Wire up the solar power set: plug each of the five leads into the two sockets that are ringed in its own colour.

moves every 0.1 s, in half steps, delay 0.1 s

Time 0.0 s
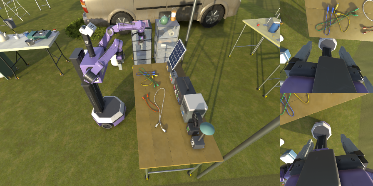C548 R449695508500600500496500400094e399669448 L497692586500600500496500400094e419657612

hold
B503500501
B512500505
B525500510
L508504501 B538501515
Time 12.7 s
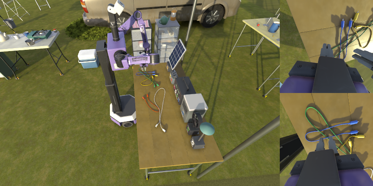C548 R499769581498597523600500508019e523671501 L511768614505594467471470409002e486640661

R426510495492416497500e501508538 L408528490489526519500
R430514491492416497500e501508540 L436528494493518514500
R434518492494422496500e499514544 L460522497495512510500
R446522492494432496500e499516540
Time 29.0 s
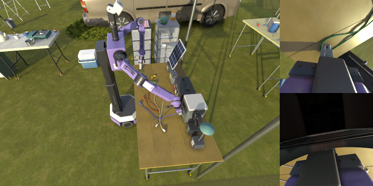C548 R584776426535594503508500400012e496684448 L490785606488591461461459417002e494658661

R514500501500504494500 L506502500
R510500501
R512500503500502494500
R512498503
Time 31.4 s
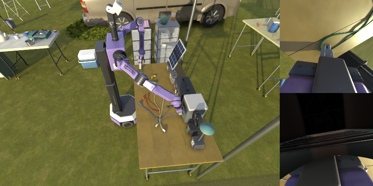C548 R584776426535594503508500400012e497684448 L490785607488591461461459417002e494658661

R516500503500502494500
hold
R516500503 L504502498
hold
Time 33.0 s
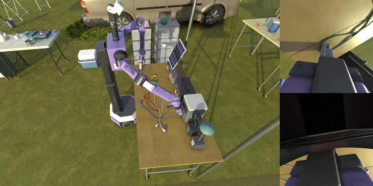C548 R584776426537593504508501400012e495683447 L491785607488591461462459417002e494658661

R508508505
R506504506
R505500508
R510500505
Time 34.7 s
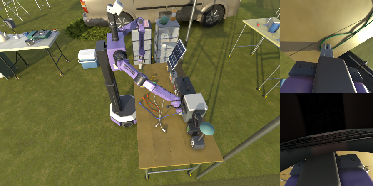C548 R584776426535594503508500400012e497684449 L490785607488591461461459417002e494658661

R540502503499502484500 L508502501
R536500502500502496500
R534498502499502508500
R534498502499502508500
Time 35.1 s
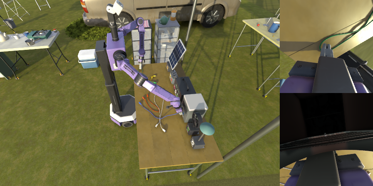C548 R585776426537593503508500400012e498684449 L490784607488591461461459417002e494658661

R532500502500502498500
R530502502501502486500
R516502501501502486500
R504500500501502490500
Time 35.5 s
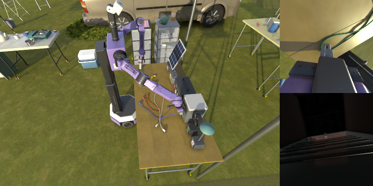C548 R586776426535594503508500400012e498684449 L490785607488591461461459417002e494658661

R500500500 L508502497
L504502498
hold
R502500502500500498500 L500500500
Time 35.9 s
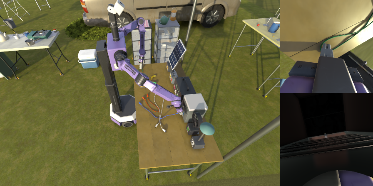C548 R586776426537593503507500400012e497683448 L491785607487591461462459417002e494658661

R502500500
R500500500500500500500 B500500500
R500500500
hold
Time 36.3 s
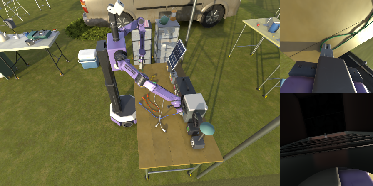C548 R586776426537593503507500400012e496683447 L491785607487591461462459417002e494658661

hold
R500500500
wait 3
R500500500500500500512
hold
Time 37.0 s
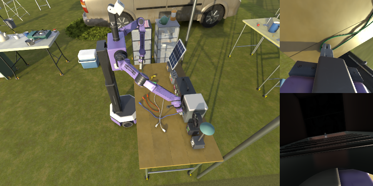C548 R586776426537593503507500400013e496683447 L491785607487591461462459417002e494658661

hold
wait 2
R490484501 L500500500
R478460504500496500500
R452446521500478498500
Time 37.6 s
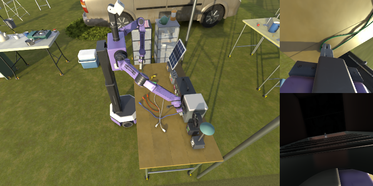C548 R585775426537593502507500400024e494680446 L492785607487591461462459417002e494658661

R427448545500454500500
R401466563500432500500
R389480567502422500500
R382494562502420500500
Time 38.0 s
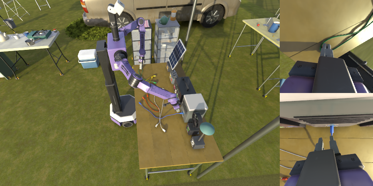C548 R572767434535593512534499406024e476678436 L491785607487591461462459417002e494658661

R378500558502420500500
R374502556500418500500
R372502551500418500500
R372502551500418502500
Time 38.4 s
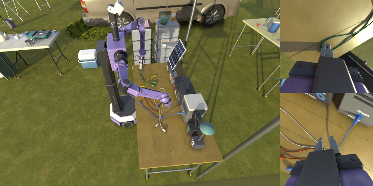C548 R551767444526593527574499432024e456686432 L491785607487591461462459417002e494658661

R370504549500420502500
R371504547500418502500
R371504545500418502500
R369504545502418502500
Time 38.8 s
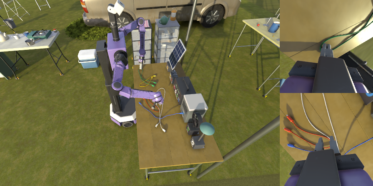C548 R529767452510593536597499474024e442691433 L491785607487591461462459417002e494658661

R369504545502420502500
R369506543502420502500
R371510541500418502500
R381518536500424502500
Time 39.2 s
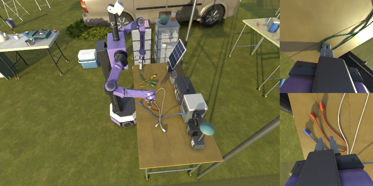C548 R507768460493593537598499521024e429691436 L491785607487591461462459417002e494658661

R400524531500434502500
R426526523500450502500
R451524515500466502500
R471516508500480502500
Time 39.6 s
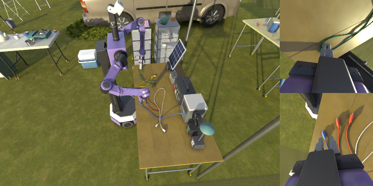C548 R490772465480593531583500556024e424691438 L491785607487591461462459417002e494658661

hold
hold
hold
R500504500
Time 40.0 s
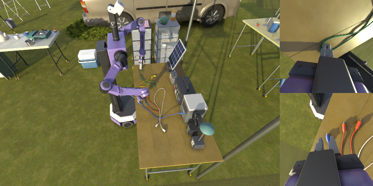C548 R488773466477593530579500561024e424690438 L491785607487591461462459417002e494658661

R502526498500496500500
R502550498500494500500e520518495
R502558498500494500500e522522496
R500550498
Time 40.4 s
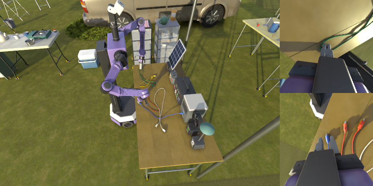C548 R488779465476593529578500563024e425691438 L491785607487591461462459417002e494658661

R500532500
R500520500
R500510500
R500506500500500500476
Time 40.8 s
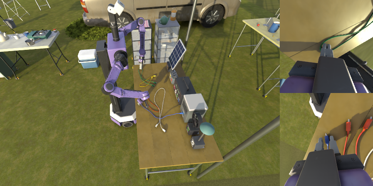C548 R488785465476593529577500563024e428694437 L491785607487591461462459417002e494658661

hold
R500500500
hold
R502496500
R508474501500508500500
R520450501500520500500
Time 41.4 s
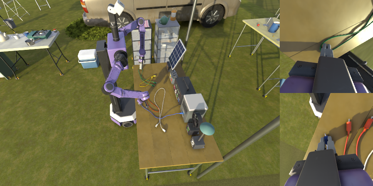C548 R488785465476593529577500563012e428694437 L491785607487591461462459417002e494658661

R546436503500542500500
R572436507500562500500e506494496
R596446506500574500500e523498492
R608456505502580500500e535504490
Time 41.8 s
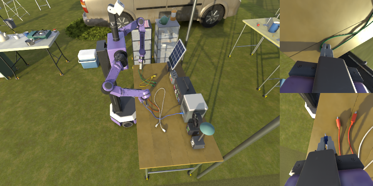C548 R497774466485593534591501540012e429692437 L491785607487591461462459417002e494658661

R614466504502580498500
R616472504500580498500
R618480502500580498500
R618484502500582498500
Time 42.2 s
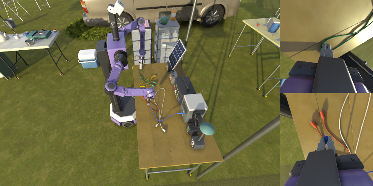C548 R516768467502593538600500493012e438691434 L491785607487591461462459417002e494658661

R618492500500582498500
R618496498500582500500
R619504496500580500500
R619508496498580498500
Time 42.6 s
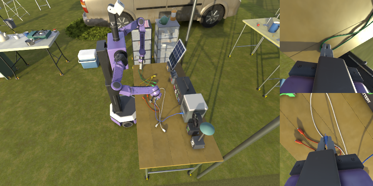C548 R534767467517593533588501452012e447689432 L491785607487591461462459417002e494658661

R617514496498580498500
R615516496498580498500
R613520494500580498500
R609522493500580498500
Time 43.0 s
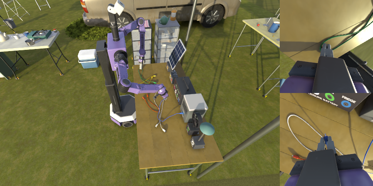C548 R555769466531593521555501417012e465682433 L491785607487591461462459417002e494658661

R593526494498570500500
R577526493498558500500
R555526494498536500500
R538522495
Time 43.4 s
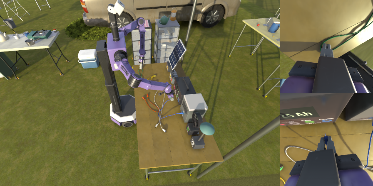C548 R573774465537593505512500401012e488676441 L492785607487591461462459417002e494658661

R520514497500506500500
hold
hold
hold
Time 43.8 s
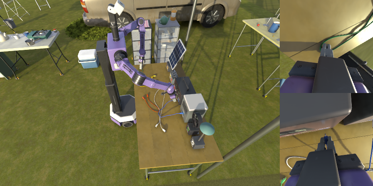C548 R577776465537593503507500400012e491676444 L491785607487591461462459417002e494658661

R508500501
R516500501
R524500502
R524500502
R526500502500500498500
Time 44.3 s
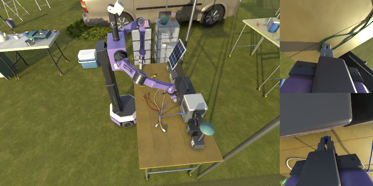C548 R580776465537593503507500400012e494676446 L491785607487591461462459417002e494658661

R526500502500500496500
R530498502
R534498500
R522498501498500496500
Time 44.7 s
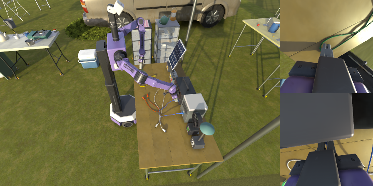C548 R581776465537593503507500400012e496676447 L491785607488591461461459417002e494658661

R508498501
R502498500500502496500 L506502500
hold
R504498500500500498500
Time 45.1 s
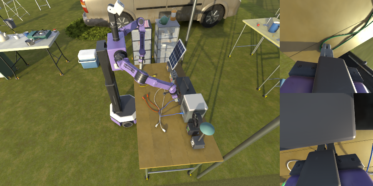C548 R582776465537593502507500400012e496675447 L491785607487591461462459417002e494658661

R504498500 L500500500
R504498500
hold
hold
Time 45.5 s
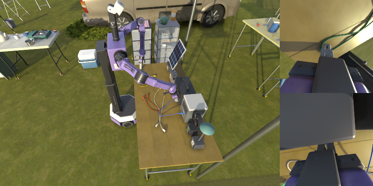C548 R582776465537593502507500400012e496675447 L491785607487591461462459417002e494658661

R508500501
R516500501500500496500
R524500502
R532500502
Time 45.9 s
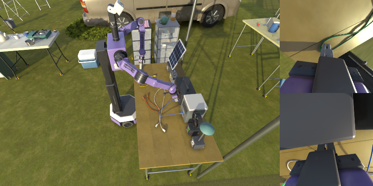C548 R582776465537593502507500400012e496676447 L491785607488591461462459417002e494658661

R540500503
R548500503500500494500
R548502503501502484500
R546504503501502478500 L508504501
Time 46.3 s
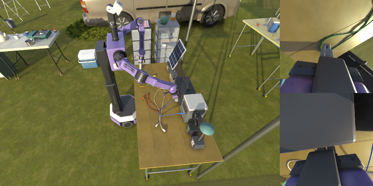C548 R582776465535593502508500400012e498676449 L490784607488591461461459417002e494658661

R540502501501502484500
R540500503502500496500
R540498503502500504500
R540498503500500506500
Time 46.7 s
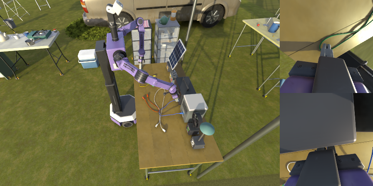C548 R583776465538592502507500400012e498676449 L490785607488591461461459417002e494658661

R542500503500500496500
R538500503501500486500
R528500502501500486500
R516500501501500488500
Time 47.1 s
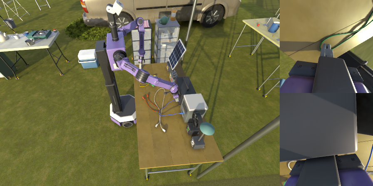C548 R583776465534594502507500400012e500676450 L490785607488591461461459417002e494658661

R506498500
R498498500
R498498502 L504500500
R498498502
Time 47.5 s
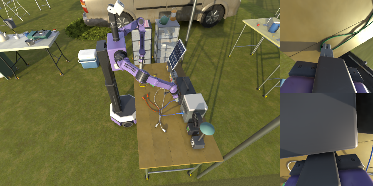C548 R583776465536593502507499400012e498675448 L491785607487591461462459417001e494658661

R498498500502500498500
hold
hold
L498500500
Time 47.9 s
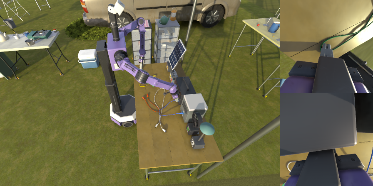C548 R583776465537593503507500400012e497675448 L492785607487591461462459417002e494658661

R496498500500500500512
hold
R496498500
hold
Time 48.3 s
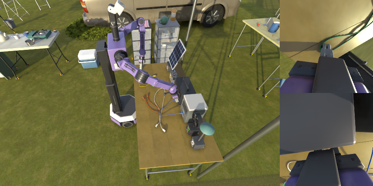C548 R583776465537593503507500400024e497675448 L491785607487591461462459417002e494658661

R500496502e496506496
R488476505500498500500
R471454510500492500500
R444446528500470500500
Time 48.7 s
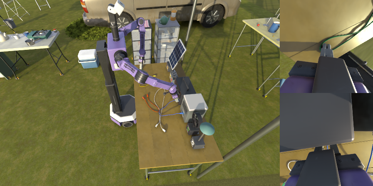C548 R582775465537593503507500400024e495675447 L492785607487591461462459417001e494658661

R419456549500446500500
R400474557500428500500
R390488557500422500500
R382498548500422500500
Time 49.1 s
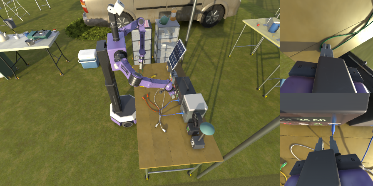C548 R570767472536593512532500405024e482675439 L491785607487591461462459417002e494658661

R379502544500422500500
R375504542500422500500
R375504542500420502500
R373506540500420502500e416534494
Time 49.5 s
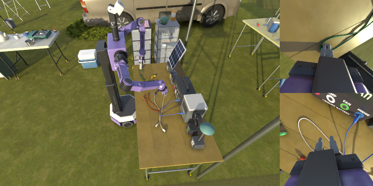C548 R550767479527593527571499430024e465683433 L491785607487591461462459417002e494658661

R373508538500420502500
R373512536500420502500
R375516534500422502500
R392522529502432502500
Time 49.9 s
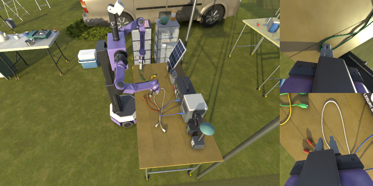C548 R528768486512593535595499470024e450688432 L491785607487591461462459417002e494658661

R410528522502442502500
R437526514500458502500
R459522509500470502500
R480514505
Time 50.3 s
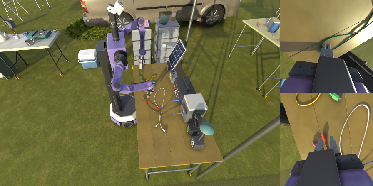C548 R512772490498593538600499506024e444690433 L491785607487591461462459417002e494658661

hold
R496502500500498500500
hold
hold
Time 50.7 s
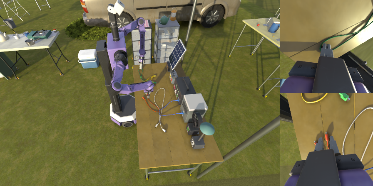C548 R509774491495593537599500513024e444689433 L491785607487591461462459417002e494658661

R500524502500502500500
R502548502500504500500
R502558502
R502550500e532498498
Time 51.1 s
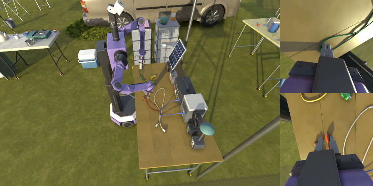C548 R509779491495593537599500512024e448689432 L491785607487591461462459417002e494658661

R500534500
R498522500
hold
R500504500500500500476
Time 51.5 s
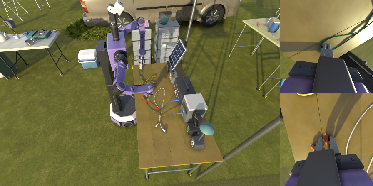C548 R509785491495593537599500512024e452689432 L491785607487591461462459417002e494658661

hold
hold
hold
R502496500500502500500
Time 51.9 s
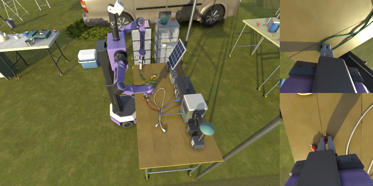C548 R509785491495593538599500512012e452688432 L491785607487591461462459417002e494658661

R508476503500508500500
R518452505500518500500
R541434513500538500500
R565430520500558500500
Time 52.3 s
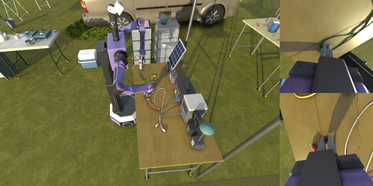C548 R510781491497593538600500508012e450689433 L492785607487591461462459417002e494658661

R588438526500572500500
R602450529500576500500
R610464530500578500500
R612474532500578498500
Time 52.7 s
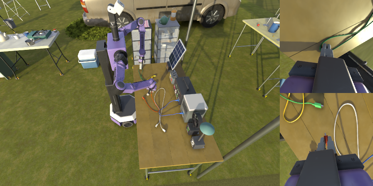C548 R524770495511593536595500470012e453687432 L491785607487591461462459417002e494658661

R612484532500578498500
R612494530500578498500
R612504528502578498500
R610514528502578498500
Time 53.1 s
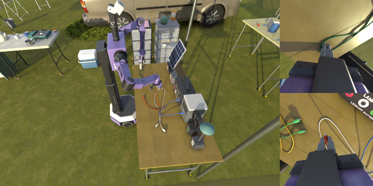C548 R546767501527593525567500426012e480676437 L491785607487591461462459417002e494658661

R608522527500578498500
R604526529500576500500
R590530528500566500500
R574530525500554498500e575508571
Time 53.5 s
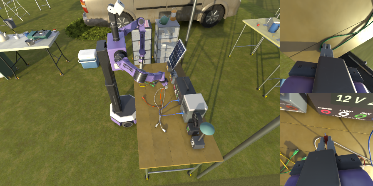C548 R562770505535593512532500405012e497671448 L491785607487591461462459417002e494658661

R551526517500536498500e551518552
R535522510
R520512505
hold
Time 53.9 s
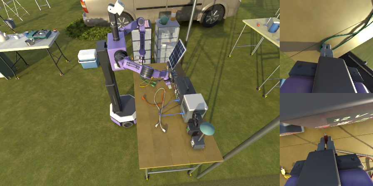C548 R573775509538593503507500400012e508673459 L491785607487591461462459417002e494658661

hold
hold
R508500503
R516502503
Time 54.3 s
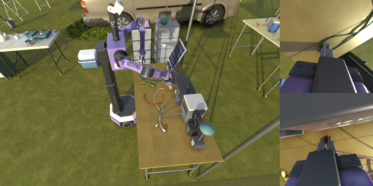C548 R574776509538593503507500400012e508673459 L491785607487591461462459417002e494658661

R522502505
R524502504
R524500502
R522500501500500498500
